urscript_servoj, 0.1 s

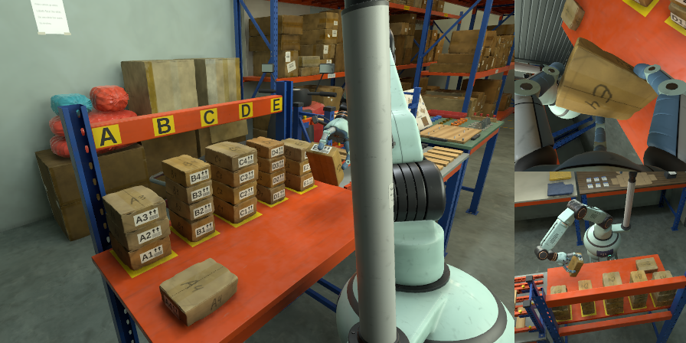R joints 51 35 83 28 102 21, 317 -252 210, -12 75 -65, 10 -64 -76, 111, tips 0 -64 147, 53 31 147, -57 33 147. Torso joints 239. Base. Camera -238 573 545, 68 -63 -37, -68 -73 -2
servoj([0.8864, 0.6134, 1.4561, 0.4967, 1.7716, 0.3744])
rq_move(55)
set_thumb([0.000, -0.064, 0.147])
set_index([0.053, 0.031, 0.147])
set_middle([-0.057, 0.033, 0.147])
set_torso([0.239])
set_base([0.000, 0.000, 0.0000])

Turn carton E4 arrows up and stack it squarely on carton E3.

servoj([0.7851, 0.6130, 1.2213, 0.3422, 1.8325, 0.3223])
rq_move(82)
set_thumb([0.000, -0.053, 0.148])
set_index([0.038, 0.022, 0.147])
set_middle([-0.042, 0.024, 0.148])
